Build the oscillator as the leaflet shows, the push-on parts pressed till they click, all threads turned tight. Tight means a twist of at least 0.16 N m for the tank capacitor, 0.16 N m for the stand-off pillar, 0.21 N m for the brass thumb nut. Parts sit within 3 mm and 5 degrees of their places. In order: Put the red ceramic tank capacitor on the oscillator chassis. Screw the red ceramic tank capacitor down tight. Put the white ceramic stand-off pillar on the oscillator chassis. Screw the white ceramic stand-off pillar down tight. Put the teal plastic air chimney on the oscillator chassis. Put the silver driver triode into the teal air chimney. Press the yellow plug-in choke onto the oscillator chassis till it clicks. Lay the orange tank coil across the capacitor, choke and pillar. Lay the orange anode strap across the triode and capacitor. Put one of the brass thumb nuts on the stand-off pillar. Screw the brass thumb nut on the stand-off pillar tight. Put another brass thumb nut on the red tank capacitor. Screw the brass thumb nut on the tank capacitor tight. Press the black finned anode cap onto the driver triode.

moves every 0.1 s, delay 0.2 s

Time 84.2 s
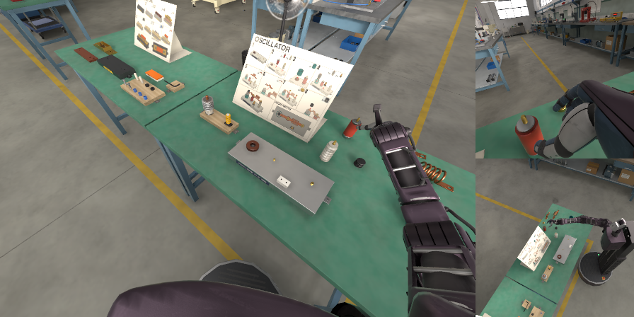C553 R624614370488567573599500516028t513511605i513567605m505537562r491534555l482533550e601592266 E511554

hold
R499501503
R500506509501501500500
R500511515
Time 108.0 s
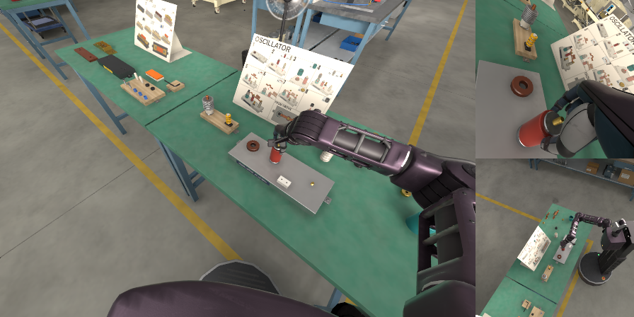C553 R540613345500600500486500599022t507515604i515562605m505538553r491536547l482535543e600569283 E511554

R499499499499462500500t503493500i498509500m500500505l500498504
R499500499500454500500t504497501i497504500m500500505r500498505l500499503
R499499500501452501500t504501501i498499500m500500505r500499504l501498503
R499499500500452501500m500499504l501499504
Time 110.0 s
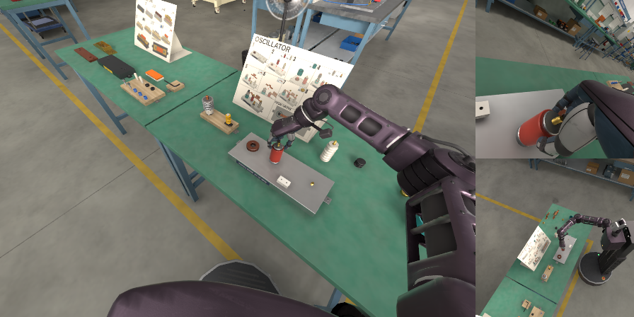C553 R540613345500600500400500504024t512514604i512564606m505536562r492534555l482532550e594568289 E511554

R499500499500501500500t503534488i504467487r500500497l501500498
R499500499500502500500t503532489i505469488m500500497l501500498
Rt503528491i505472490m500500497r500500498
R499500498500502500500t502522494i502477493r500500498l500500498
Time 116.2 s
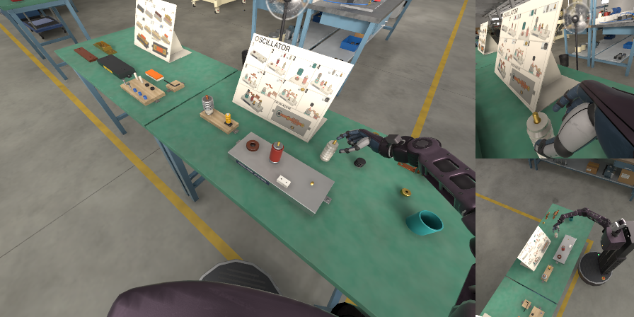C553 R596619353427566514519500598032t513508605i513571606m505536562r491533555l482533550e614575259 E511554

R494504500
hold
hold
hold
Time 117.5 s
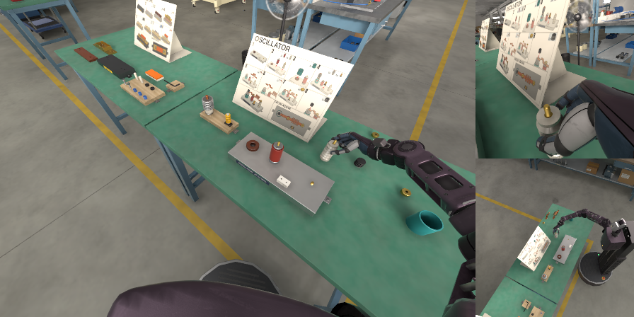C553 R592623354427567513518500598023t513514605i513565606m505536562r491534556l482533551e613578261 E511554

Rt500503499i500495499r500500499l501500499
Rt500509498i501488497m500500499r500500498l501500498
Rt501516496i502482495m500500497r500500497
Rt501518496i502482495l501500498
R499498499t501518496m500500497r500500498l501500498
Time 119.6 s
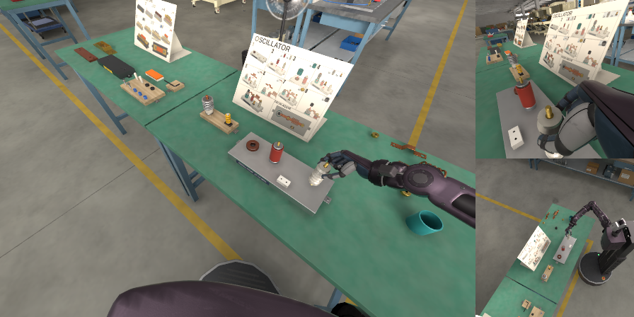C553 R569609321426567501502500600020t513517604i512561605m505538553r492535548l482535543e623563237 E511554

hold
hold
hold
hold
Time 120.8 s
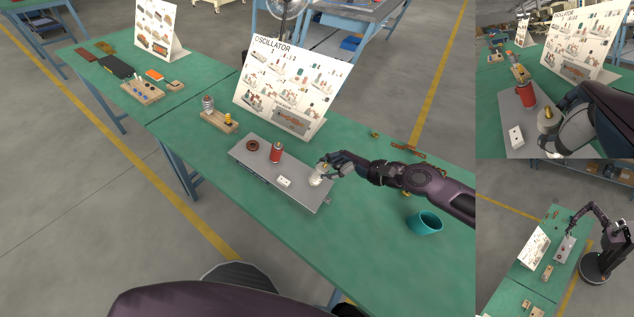C553 R568610321426567501501500600020t513517604i512561605m505538553r492535548l482535543e623563237 E511554

R499505500
R499504500
R498504500
R498504500
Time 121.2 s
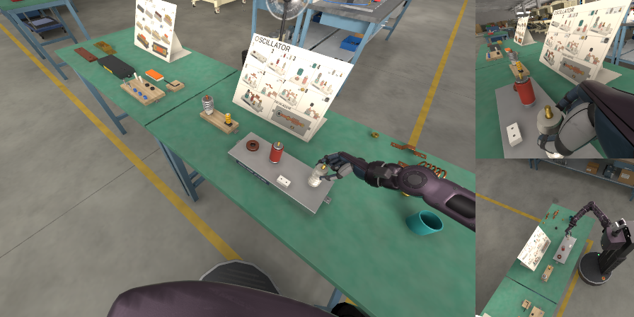C553 R568612321427569501501500600020t513517604i512561605m505538553r492535548l482535543e623564238 E511554

R499504500
R499504500
R499503500
R499499500
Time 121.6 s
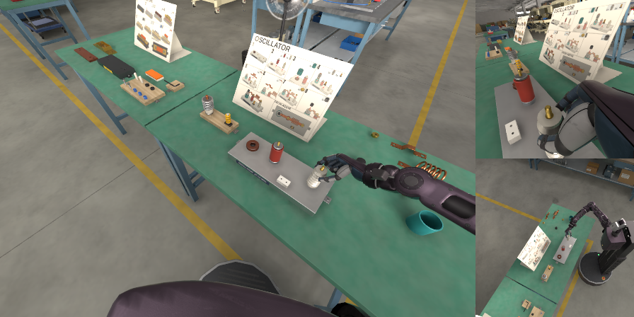C553 R568614321427569501501500600020t513517604i512561605m505538553r492535548l482535543e623565238 E511554

Rt500518495r499501499
R498499500
hold
hold
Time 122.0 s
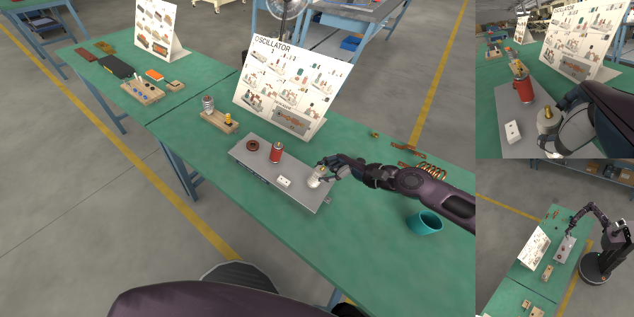C553 R568614321427569500501500600020t513517604i512561605m505538553r491536547l482535543e623565238 E511554

hold
Rt501517496
Rt500508499i501492499
Rt500499500i500501500
Rt500498500i500502500
Rt500496500i500504500
Rt500489500i500511500m500499503r500499502l500500501
Rt500486500i500514500m500499506r500499503l501498503
Rt500490500m500499506r501497504l500498504
Rm500500505r500499505l500499502
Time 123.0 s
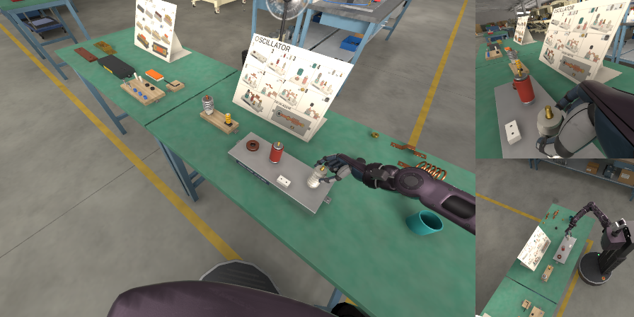C553 R568614321427569501501500600028t513511604i512567605m505537553r491536547l482535543e623565238 E511554

Rm500500504l500500501
Rr500501503l501500501
R498499500500498498500r500500502
R498499500500494495500m500501502l500500501
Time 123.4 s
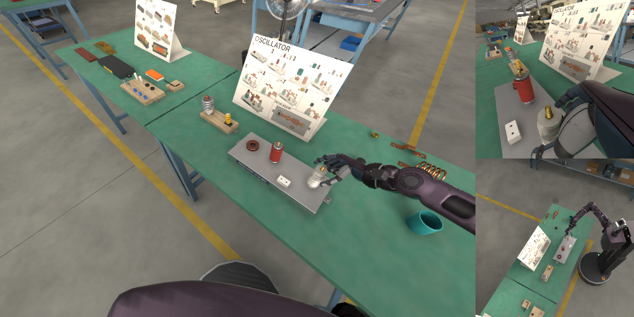C553 R568614321427569501501500600043t513501604i512577605m505536560r491534553l482533547e623565238 E511554

R498498501500489493500r500500501l500500501
R497498501500486491500l500500501
R497498502501485490500l500500501
R497497501502484489500l500500501
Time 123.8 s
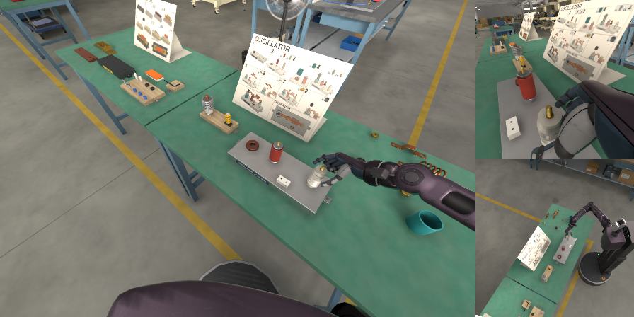C553 R568614321431572495493500600043t513501604i512578605m505537562r492534555l482533548e623565240 E511554

R497497501503484489500l501500501
R497497500503484490500l501500501
R497498500504484490500
R497498500504484490500
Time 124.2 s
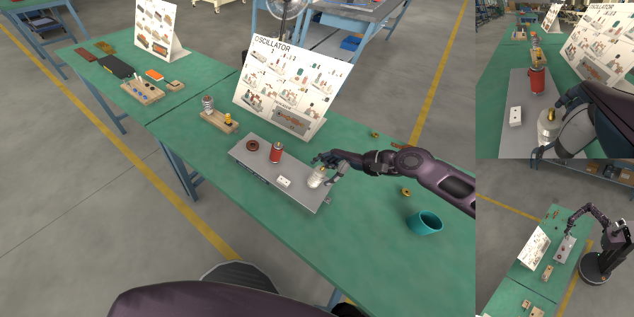C553 R568613321445582483471500596044t513501604i512578605m505537563r492534555l482533549e622565245 E511554

R497497500505484490500m499499501
R497497500505484490500
R497498500506484491500m500500499
R498498500506484491500
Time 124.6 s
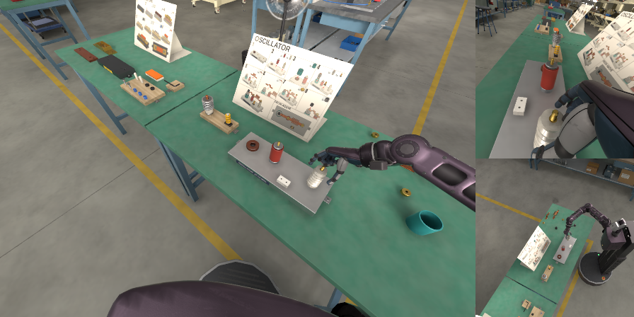C553 R568613321462590478450500587043t513501604i512578605m505537563r492534555l482533550e620566250 E511554

R498498499507484492500
R497498499507484492500
R497498499508484493500
R498497499508484493500e499496505
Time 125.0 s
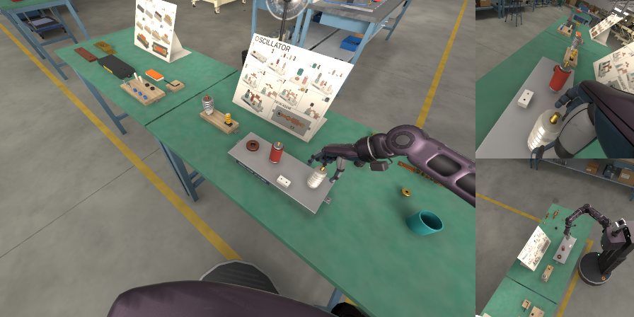C553 R568612321478595479431500573043t513501604i512578605m505537562r492534555l482533550e619566253 E511554

R498497498509484493500
R498498498509484494500
R498498499509484495500
R498498499509484495500
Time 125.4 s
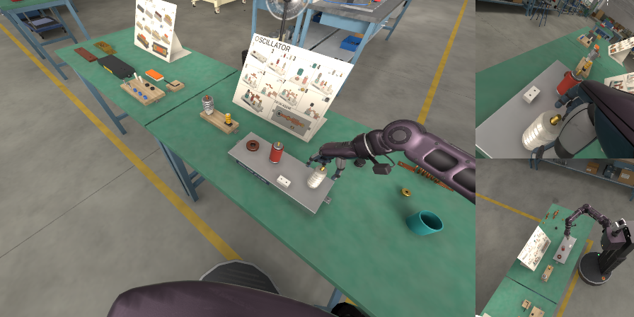C553 R568611321492599487417500555043t513501604i512578605m505537562r492534555l482533550e619565255 E511554

R499500498507488497500
R500501498
R493501492
R482501481
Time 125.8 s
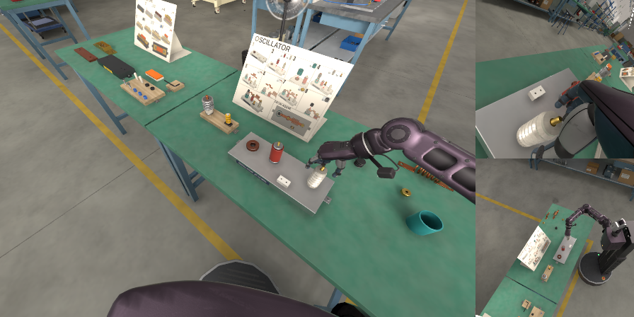C553 R568611321500600499407500536043t513501604i512578605m505537562r492534555l482533550e619565256 E511554

R469501479
R463500489
R470500508
R485500526500500500500
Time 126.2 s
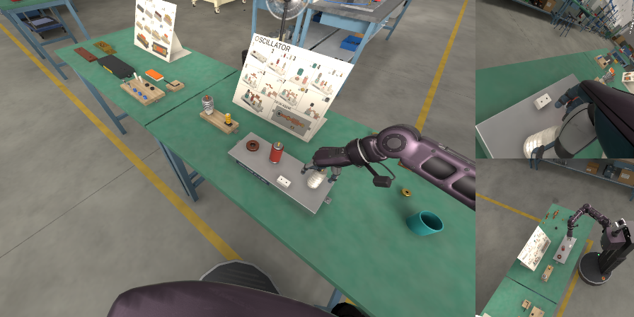C553 R562611316500600500407500536043t513501604i512578605m505537562r492534555l482533550e619565254 E511554

R497500530e489499524
R502500524e492498517
R508500518t494499500
R514501513t490496500
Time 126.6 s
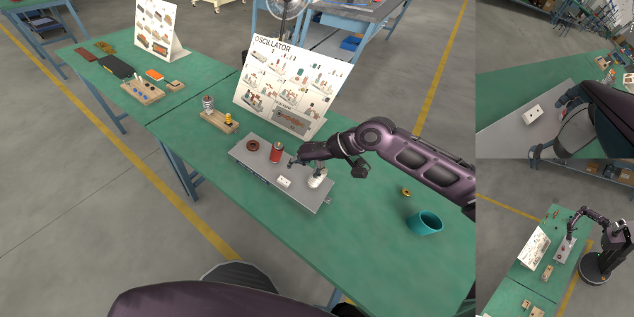C553 R554611323500600499407500536043t519502604i512578605m505537562r492534555l482533550e615567263 E511554

R518501506t489492499
R519502498t489487499
R515502490t494484498
R509501485t500483498
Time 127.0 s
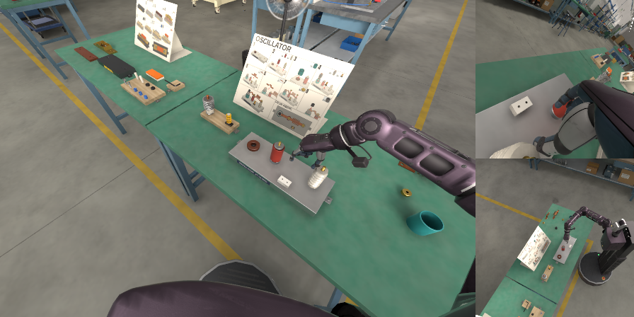C553 R559611328500600500407500536032t513512605i512578605m505537562r492534555l482533550e615566265 E511554

R502500483t505487498
R496499484t509492500
R491499487t510498501
R487499491t510503501
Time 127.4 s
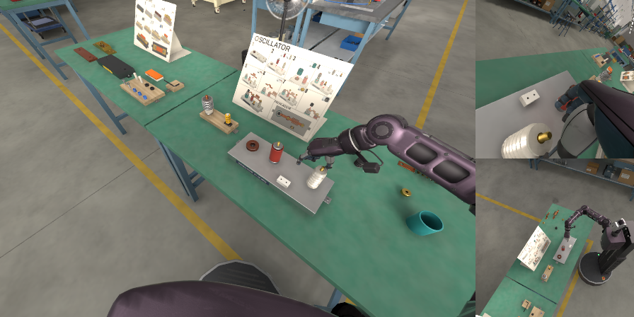C553 R562612324500600500406500535050t503495602i512578605m505537562r492534555l482533550e616566261 E511554

R484500496t509507502
R482500502t506510502
R485500509t503511501
R490500516t499512501
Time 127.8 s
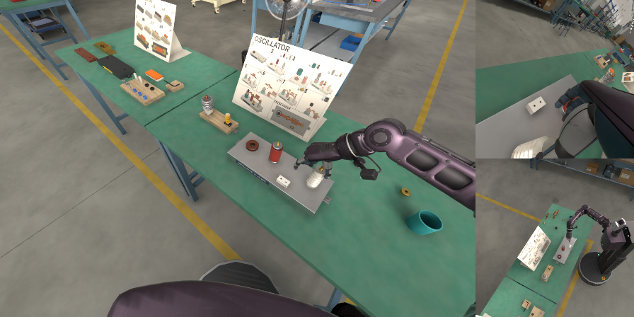C553 R558612321500600500407500536054t515490602i512578605m505537562r492534555l482533550e616566260 E511554

R498500518t494510501
R507500517t490507501
R514500511t489502500
R518500504t488497500
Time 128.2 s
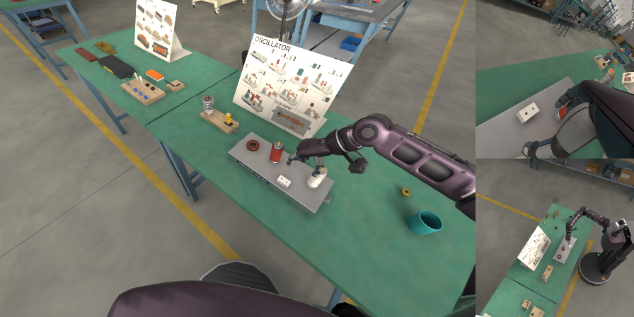C553 R555612326500600499407500536041t524503604i512578605m505537562r492534555l482533550e614567265 E511554

R517501496t491491500
R514501490t493486500
R509501485t499483499
R503501483t505482499
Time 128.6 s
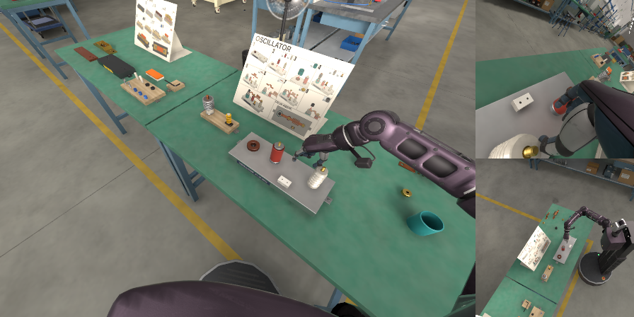C553 R560611328500600500407500536028t509516604i512578605m505537562r492534555l482533550e615567264 E511554

R496500483t511486500
R490499486t515493501
R485499491t516500502
R481500497t514506502
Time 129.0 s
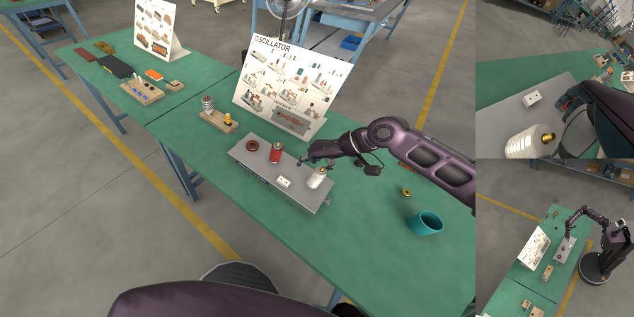C553 R562612323500600500406500535049t501496601i512578605m505537562r492534555l482533550e616566259 E511554

R482500504t508510501
R485500511500500500500t502509501e494500513
R493500516t497506500e493498515
R501500517t494504500
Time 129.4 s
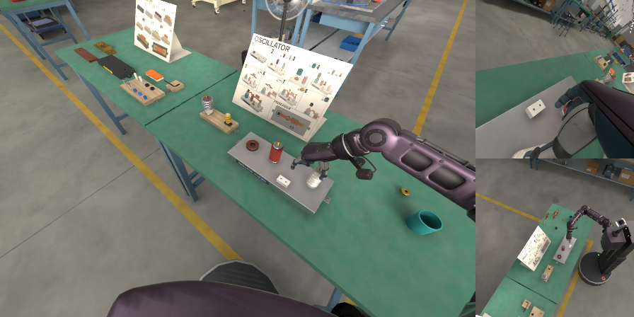C553 R557612322500600500407500535049t521496603i512578605m505537562r492534555l482533550e616567262 E511554

R509500514t491502500
R515500510t489499500
R518501503t488495500
R518502495t489489500
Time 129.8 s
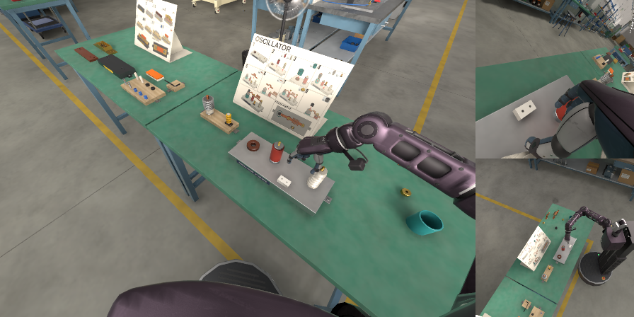C553 R556612327500600499407500536036t524508603i512578605m505537562r492534555l482533550e614567266 E511554

R514502489t494484500
R509502484t500480500
R502502482t506480500
R496501482t512483500
